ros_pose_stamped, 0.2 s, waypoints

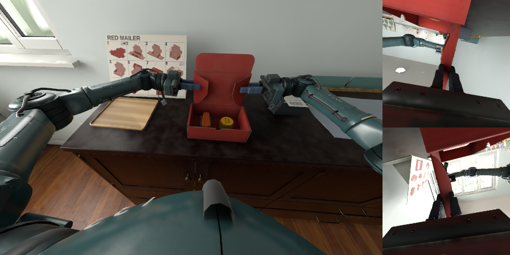R 579 -115 155, -7 100 -7, -100 -7 -1, 15. L 571 57 156, 5 -100 -6, 100 5 1, 13. Base. Head 9 46. Camera 109 12 399, 69 10 -72, 15 -99 0
right_pose: {position: {x: 0.5788, y: -0.1155, z: 0.1551}, orientation: {x: -0.536, y: 0.497, z: 0.498, w: 0.466}}
right_gripper: {position: 0.0152}
left_pose: {position: {x: 0.5713, y: 0.0566, z: 0.1555}, orientation: {x: 0.504, y: 0.524, z: -0.469, w: 0.502}}
left_gripper: {position: 0.0127}
base: {forward: 0.0000, left: 0.0000, turn_left: 0.000}
head: {pan: 0.150, tilt: 0.801}

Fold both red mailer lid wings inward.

right_pose: {position: {x: 0.5804, y: -0.1152, z: 0.1551}, orientation: {x: -0.535, y: 0.498, z: 0.499, w: 0.465}}
right_gripper: {position: 0.0242}
left_pose: {position: {x: 0.5741, y: 0.0576, z: 0.1555}, orientation: {x: 0.504, y: 0.523, z: -0.469, w: 0.502}}
left_gripper: {position: 0.0248}
base: {forward: -0.0001, left: -0.0001, turn_left: 0.000}
head: {pan: 0.153, tilt: 0.800}
